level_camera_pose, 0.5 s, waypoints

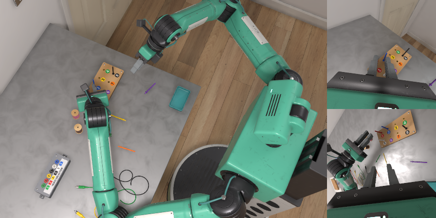R 3 1220 664, -48 82 -30, 46 53 72, 28. L -176 1334 628, -22 56 80, 96 0 26, 19. Camera 1457, 8 92 38, 100 -8 0
R501805416452582470546553572028 L456834407478556580596500526019

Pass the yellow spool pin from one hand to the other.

R490808414461577450546563562028 L469817399451558566580500560029
